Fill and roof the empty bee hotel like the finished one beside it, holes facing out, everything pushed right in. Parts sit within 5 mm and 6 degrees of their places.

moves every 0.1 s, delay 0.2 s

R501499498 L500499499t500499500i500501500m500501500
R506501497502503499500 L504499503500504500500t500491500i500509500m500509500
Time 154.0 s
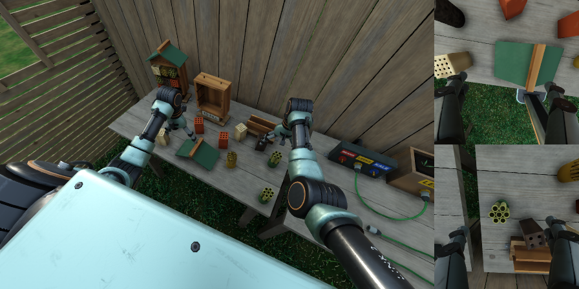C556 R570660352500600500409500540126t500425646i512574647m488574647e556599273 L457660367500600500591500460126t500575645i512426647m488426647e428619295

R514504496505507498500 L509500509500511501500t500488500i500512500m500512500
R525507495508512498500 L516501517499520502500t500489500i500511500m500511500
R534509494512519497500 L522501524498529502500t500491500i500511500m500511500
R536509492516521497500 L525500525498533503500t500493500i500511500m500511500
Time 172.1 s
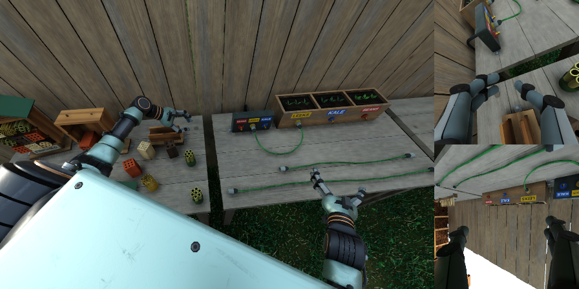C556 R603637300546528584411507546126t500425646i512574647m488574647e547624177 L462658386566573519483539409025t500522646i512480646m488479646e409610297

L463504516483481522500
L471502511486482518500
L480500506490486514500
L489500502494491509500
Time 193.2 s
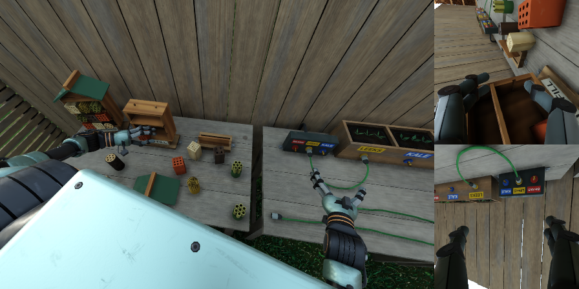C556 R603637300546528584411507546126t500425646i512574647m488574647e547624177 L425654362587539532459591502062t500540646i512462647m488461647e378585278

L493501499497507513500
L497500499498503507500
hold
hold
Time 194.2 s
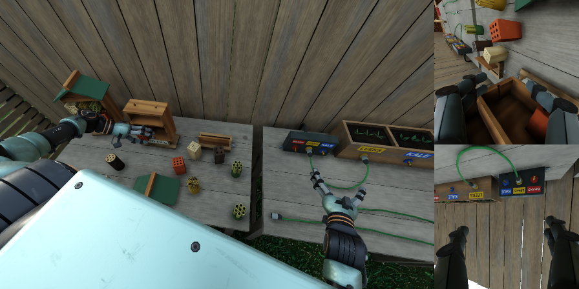C556 R603637300546528584411507546126t500425646i512574647m488574647e547624177 L420656361575565512434575505066t500542646i512459647m488459647e377580284

hold
hold
B499500501
B496496511
B489489527
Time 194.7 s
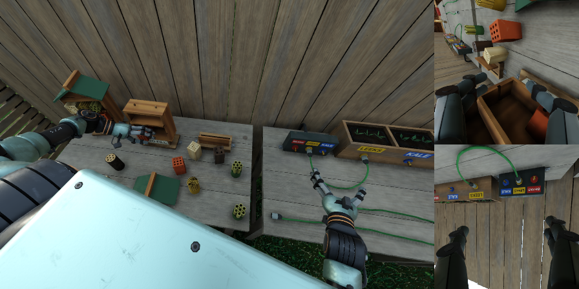C556 R603637300546528584411507546126t500425646i512574647m488574647e547624177 L420656361575565512434575505066t500542646i512459647m488459647e377580284

B482481544
B477476555
L501495493501500500500 B475474561
B477476557
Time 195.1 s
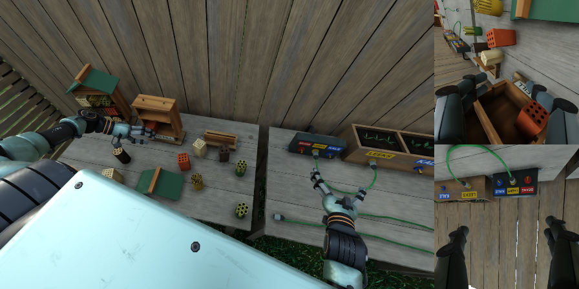C557 R604637299546528584411507546126t500425646i512574647m488574647e548624174 L421657360575565512434575505066t500542646i512459647m488459647e377579282

L501499500 B482482544
B489488529
B496496511
hold
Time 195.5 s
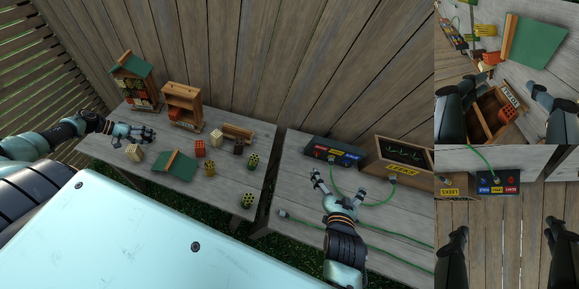C556 R603637301546527585411507546126t500425646i512574647m488574647e548624179 L420655362575565512434575506066t500542646i512459647m488459647e377580287

hold
hold
hold
hold
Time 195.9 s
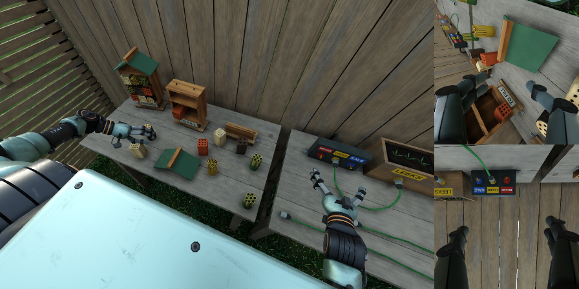C557 R603637300546528584411507546126t500425646i512574647m488574647e547624176 L420656361575565512434575505066t500542646i512459647m488459647e377580283

hold
hold
hold
hold
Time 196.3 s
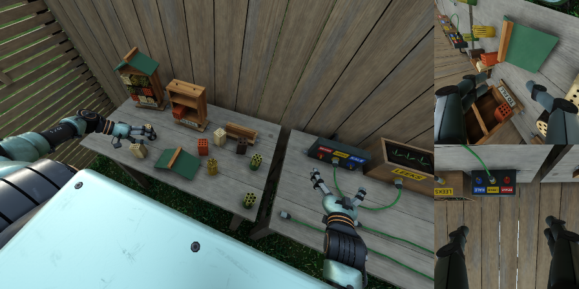C556 R603637300546527585411507546126t500425646i512574647m488574647e547624177 L420656361575565512434575506066t500542646i512459647m488459647e377580285

L497499499499503505500
L493499500498505512500
L488499501496507519500
L483501502495507524500
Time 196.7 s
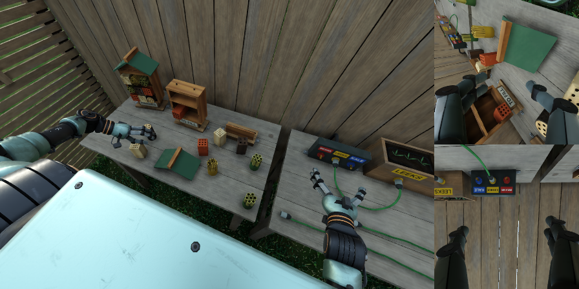C556 R603637300546528584411507546126t500425646i512574647m488574647e548624176 L420656361574567510432573506066t500542646i512459647m488459647e377580284

L479502503496506527500
L476502503497504528500
L475501503498501528500
L475501503499498527500
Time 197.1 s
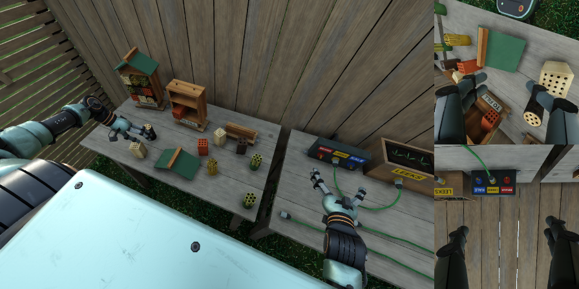C556 R603637300546528584411507546126t500425646i512574647m488574647e547624177 L412658362548588500413548510066t500542646i512459647m488459647e378578288

L478501503501497524500
L484500502502497518500
L490499501501498511500
L495499500501499506500
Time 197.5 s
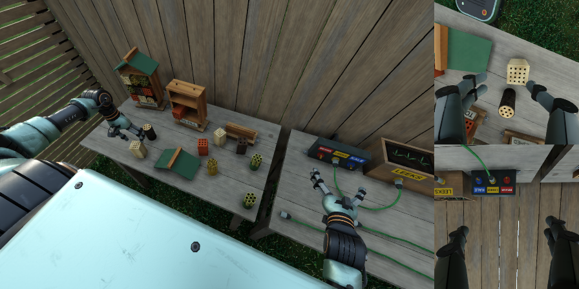C556 R603637300546528584411507546126t500425646i512574647m488574647e547624177 L400659364511599499401511508066t500542646i512459647m488459647e379580290

hold
L500499498
hold
hold
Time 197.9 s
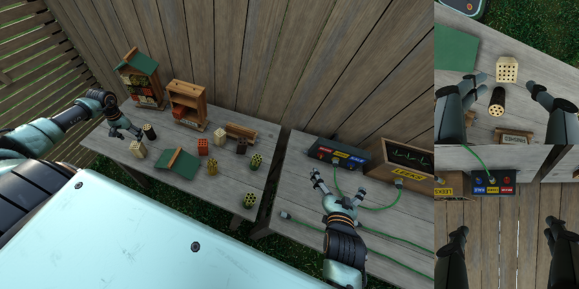C556 R603637300546528584411507546126t500425646i512574647m488574647e547624177 L397659365500600500400500506066t500542646i512459647m488459647e380581289

L501512497
L501524497499500500500
L502527498
L501524499t500496500i500504500m500504500
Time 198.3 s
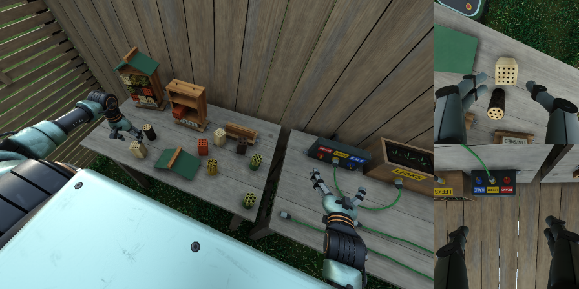C556 R603637300546528584411507546126t500425646i512574647m488574647e547624177 L397663364500600500400500506066t500542646i512459647m488459647e381583289

L501518498t500495500i500505500m500505500
L501510498t500491500i500509500m500509500
L500504498t500488500i500512500m500512500
L500502499t500498500i500502500m500502500
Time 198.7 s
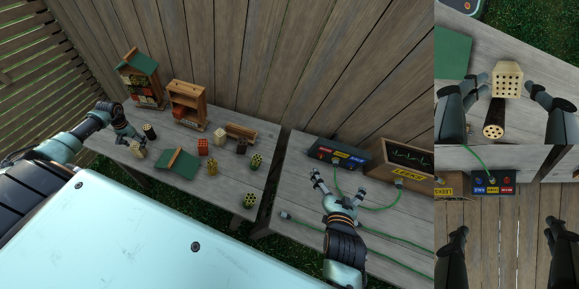C556 R603637300546528584411507546126t500425646i512574647m488574647e547624176 L397673364500600499400500506059t500539646i512462647m488462647e387594288

Lt500490498i500508499m500508499
L501499499t500482495i500513497m500513497
Lt500475492i500519495m500519495
L501498499
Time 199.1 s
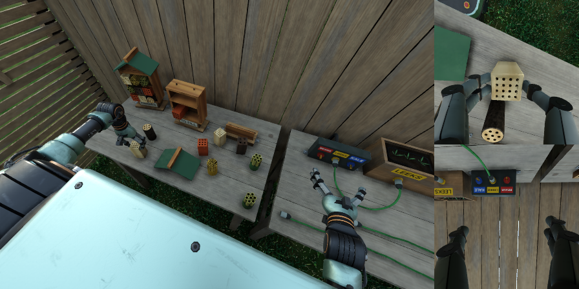C556 R603637300546528584411507546126t500425646i512574647m488574647e547624177 L397674364500600499400500506046t500532646i512469647m488469647e388595288

L500494499t500476492i500520495m500520495
L501488499
L504480500501499496500
L508475502502496491500t500476492
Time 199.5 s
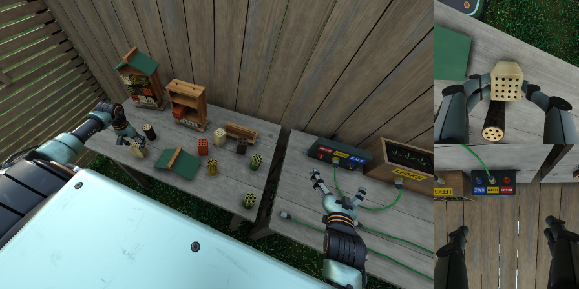C556 R603637300546528584411507546126t500425646i512574647m488574647e547624177 L397673364500600499400500506044t500531645i512469647m488469646e387595288

L516479507503491483500
L524486511504485474500
L527490514505481470500
L527490514505479469500
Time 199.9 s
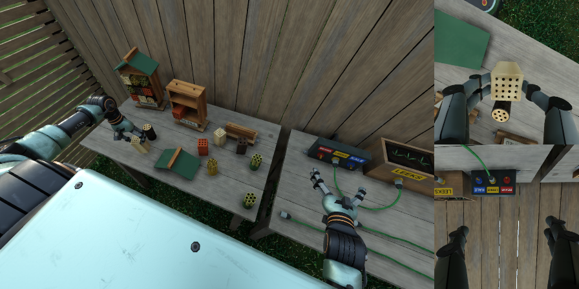C556 R603637300546528584411507546126t500425646i512574647m488574647e547624177 L403665367519598503402519497044t500531645i512470647m488470646e382587289

L526490514504477469500
L525489513502475469500
L523489513501474469500
L521488513500474468500
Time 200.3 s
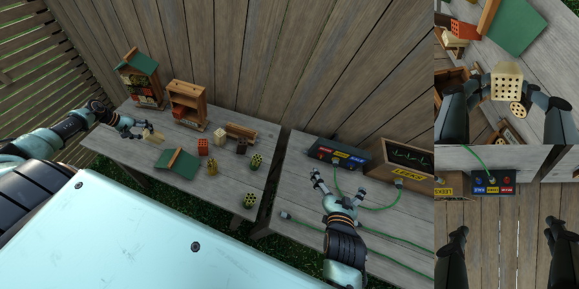C556 R603637300546528584411507546126t500425646i512574647m488574647e548624176 L415661374556580521426560470044t500531645i512470647m488470646e381585287

L519488512499474469500
L517487511497473468500
L515486510495475467500
L514486510494476467500
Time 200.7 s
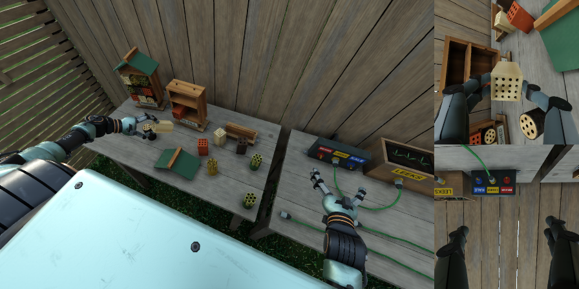C556 R603637300546528584411507546126t500425646i512574647m488574647e548624176 L424656381573549547477583449044t500531645i512470647m488470646e382590283

L512486509493476467500
L510486508492477466500
L510485508491478465500
L510485508490480465500
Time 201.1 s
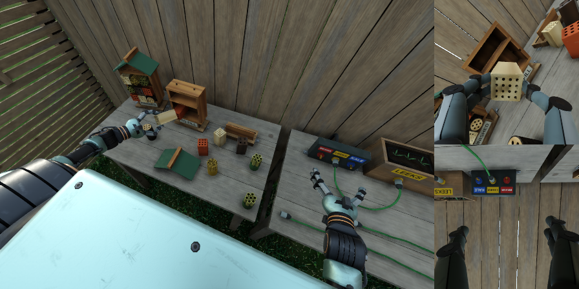C556 R603637300546528584411507546126t500425646i512574647m488574647e547624177 L429650386568520570537573443044t500531645i512470647m488470646e384597277

L509486508489482465500
L509487508488484465500
L508489506490488471500
L506492504492492478500
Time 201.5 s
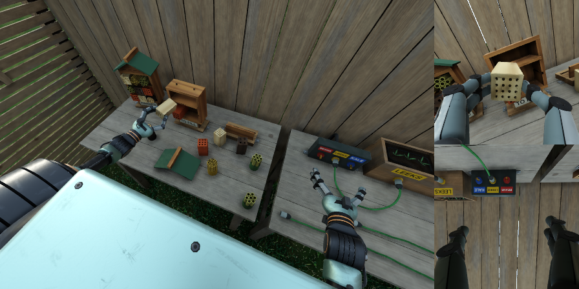C556 R603637300546528584411507546126t500425646i512574647m488574647e547624177 L432644390550502586582531452044t500531645i512470647m488470646e388604272

L503494502495495485500
L502496501498497493500
L501497500500499497500
hold
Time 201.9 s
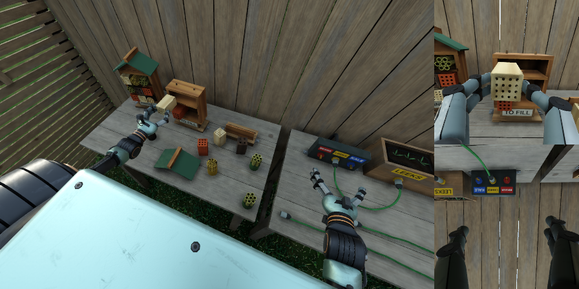C556 R603637300546528584411507546126t500425646i512574647m488574647e547624177 L434641392540498591591501460044t500531645i512470647m488470646e391607270

hold
L502497499
L503496501500499501500
L505496505
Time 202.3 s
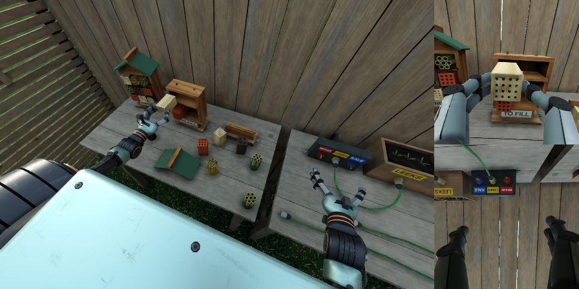C556 R603637300546528584411507546126t500425646i512574647m488574647e547624177 L434641393540498592592499460044t500531645i512470647m488470646e392608270

L506498509
L506499511
L506499512
L506499514
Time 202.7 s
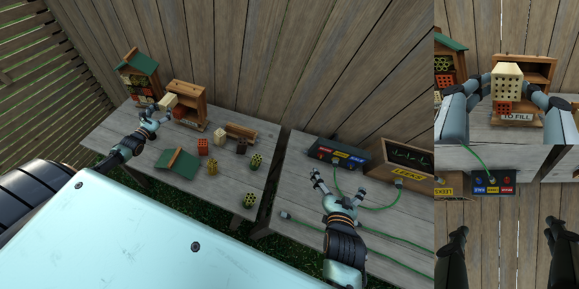C556 R603637300546528584411507546126t500425646i512574647m488574647e547624177 L436640396539498592592500461044t500531645i512470647m488470646e394609271

L506498517
L507498519
L508499520
L509500519
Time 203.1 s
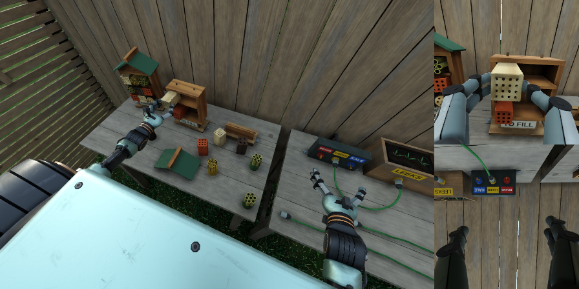C556 R603637300546528584411507546126t500425646i512574647m488574647e547624177 L439640403539498592592500461044t500531645i512470647m488470646e399613276

L508499517
L507499514
L505499510
L503498504
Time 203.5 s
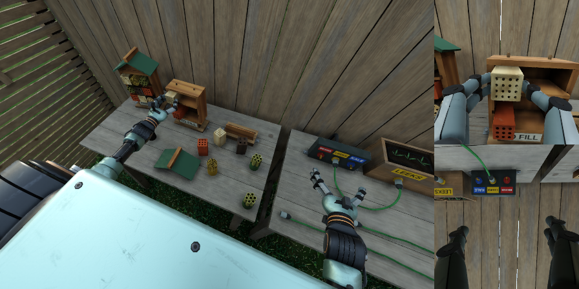C556 R603637300546528584411507546126t500425646i512574647m488574647e547624177 L442641412539498592592500461044t500531645i512470647m488470646e407616283

hold
hold
hold
Lt500482495i500515496m500515496
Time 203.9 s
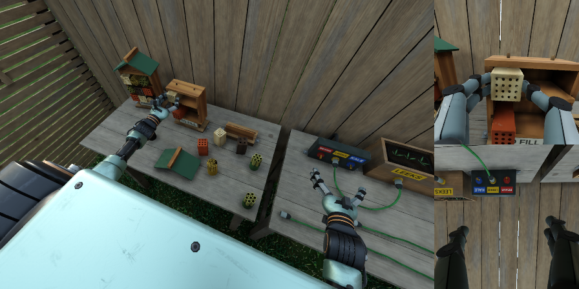C556 R603637300546528584411507546126t500425646i512574647m488574647e547624177 L443641414539498592592500461044t500531645i512470647m488470646e410616286

L500498500499500500500t500494499i500505499m500505499
Lt500501500i500499500m500499500
Lt500502500i500498500m500498500
Lt500503500i500497500m500497500
L500499499t500504500i500496500m500496500
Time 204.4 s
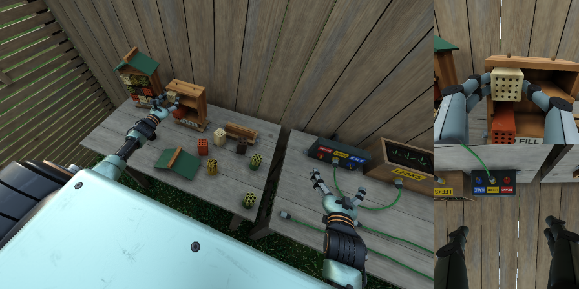C556 R603637300546528584411507546126t500425646i512574647m488574647e547624177 L443641414539499592592500461047t500532645i512468647m488468646e409616286

L499500492501500501500t500504500i500496500m500496500
L496499485t500504500i500496500m500496500
L493498479t500506500i500494500m500494500
L491499476500500501500
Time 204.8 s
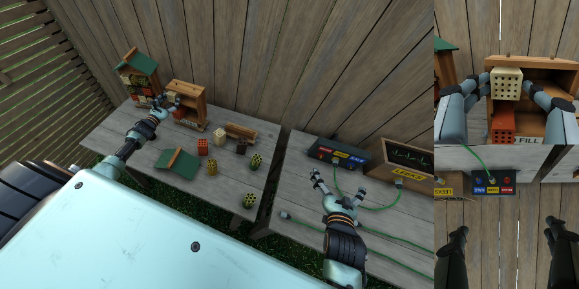C556 R603637300546528584411507546126t500425646i512574647m488574647e547624176 L442641412539499592592501461055t500536645i512465647m488465646e408616284

L490502479500500510500
L491504486500500521500
L493506497500500531500
L494508505500500538500
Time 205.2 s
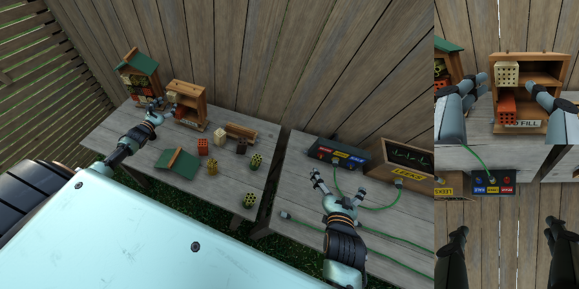C556 R603637300546527585411507546126t500425646i512574647m488574647e547624177 L439642404539503592591510461065t500541645i512460647m488460646e400613278

L492508508499500540500
L490508507498501539500
L489509505496501537500
L489510503494501535500
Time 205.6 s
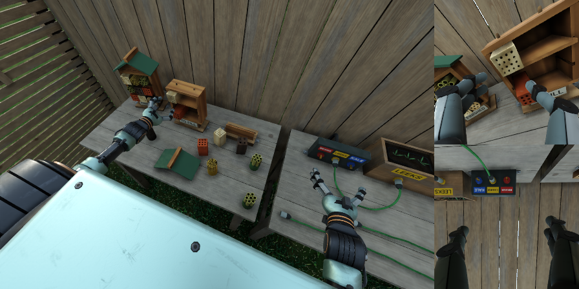C556 R603637300546528584411507546126t500425646i512574647m488574647e547624177 L435646406532524592572557460065t500542645i512460647m488460646e396610278

L489508502493502532500
L490507502493503531500
L491506500492505532500
L491506498490506533500
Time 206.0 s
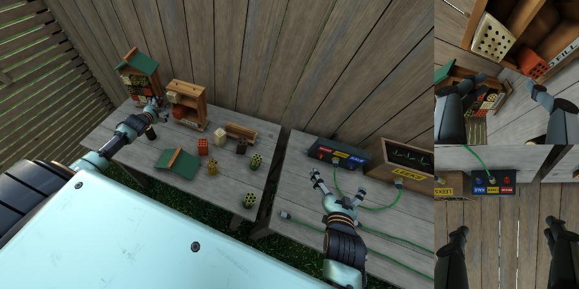C556 R603637300546528584411507546126t500425646i512574647m488574647e547624177 L429652408516544588534581453065t500542645i512460647m488459646e397609281

L490505495488508532500
L489505492487510531500
L487504489486511531500
L486503487484511530500
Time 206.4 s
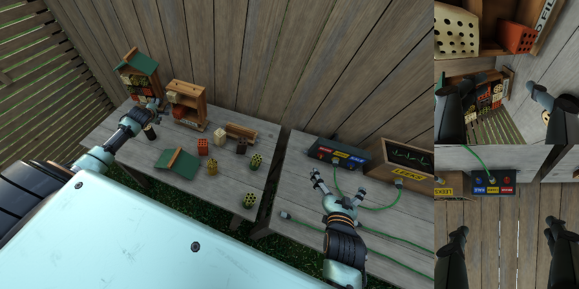C556 R603637300546528584411507546126t500425646i512574647m488574647e547624177 L425655407500561579489579439065t500542645i512459647m488459646e400610285

L486504484482512528500
L485506481480514528500
L484508476477514526500
L484508473476513522500
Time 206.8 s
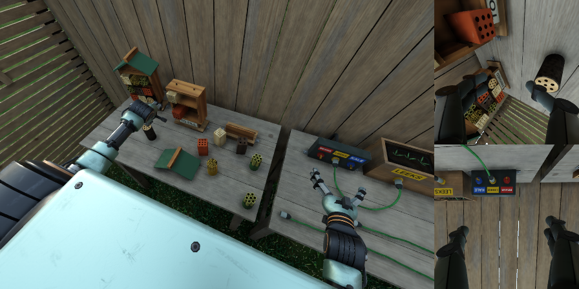C556 R603637300546528584411507546126t500425646i512574647m488574647e547624177 L418658401482575564447548429065t500542645i512459647m488459646e402610288

L488506475480509515500
L492505480485505509500
L496502486490503505500
L498500493495501503500
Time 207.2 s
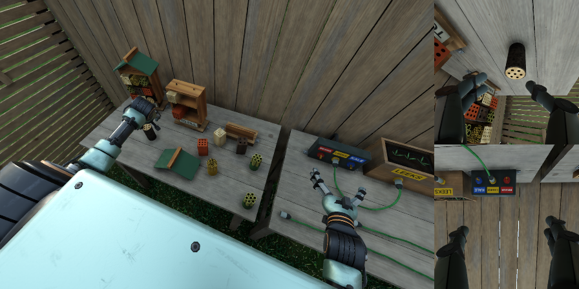C556 R603637300546528584411507546126t500425646i512574647m488574647e547624176 L411662390469585542427507432065t500542645i512459647m488459646e404611290

L499499497
L500499498
hold
hold
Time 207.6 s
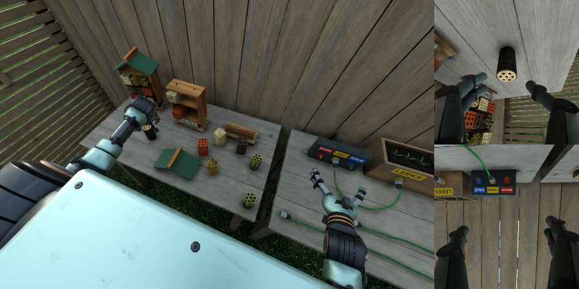C556 R603637300546528584411507546126t500425646i512574647m488574647e547624176 L410662387466586537426500433065t500542645i512459647m488459646e405611290

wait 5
L496510504500498500500
L492521509500496499500
L491524510
L491521508500499500500t500496500i500504500m500504500
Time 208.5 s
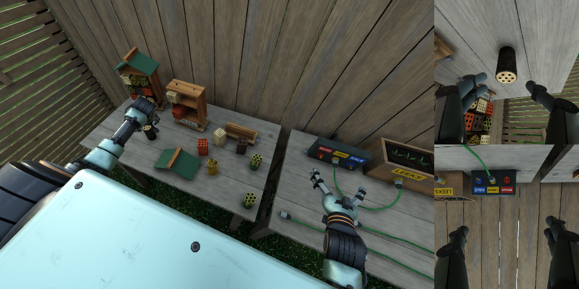C556 R603637300546528584411507546126t500425646i512574647m488574647e547624177 L409666389465587536428500431065t500542645i512459647m488459646e406611291

L494515505t500495500i500505500m500505500
L496508502t500491500i500509500m500509500
L498503501t500488500i500512500m500512500
L499502500t500489500i500512500m500512500
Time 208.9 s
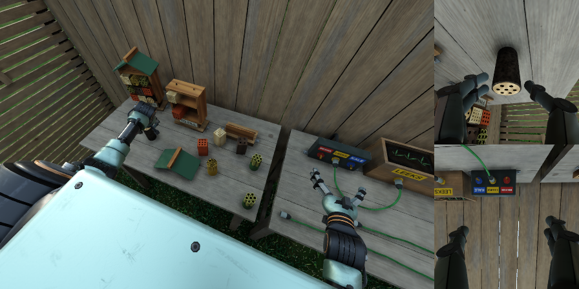C556 R603637300546528584411507546126t500425646i512574647m488574647e547624176 L406674392465587535429500429059t500538645i512463647m488463646e411613294

Lt500494499i500505499m500504499
Lt500487497i500509498m500508498
Lt500478493i500515496m500514496
L500498498t500477492i500517495m500516496
L500494499t500476492i500520495m500519495
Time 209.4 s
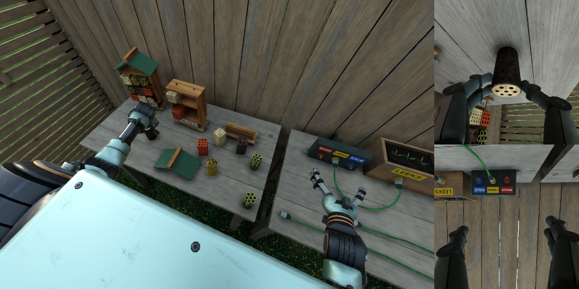C556 R603637300546528584411507546126t500425646i512574647m488574647e547624177 L405675393465587535429500430044t500531645i512470647m488470646e412613295

L500489500501499500500
L505481502504496496500
L511477502509493491500
L523482503515488483500
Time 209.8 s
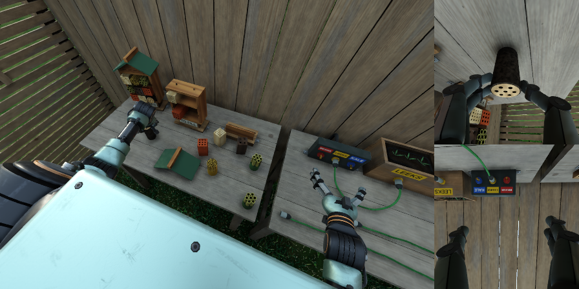C556 R603637300546528584411507546126t500425646i512574647m488574647e547624176 L405673393465587536429501429042t500529645i512470646m488471646e411613294

L534494503519485475500
L544500499519485469500
L549503492517488467500
L548507486513488465500
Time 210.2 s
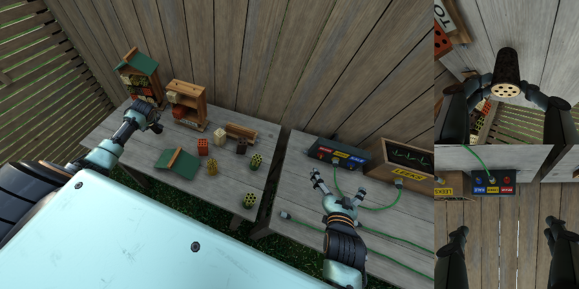C556 R603637300546528584411507546126t500425646i512574647m488574647e547624176 L415667395479585548446531422042t500529645i512470647m488471646e406612290

L544510483510486464500
L540508486508482465500
L534504490507479467500
L526498493504477467500
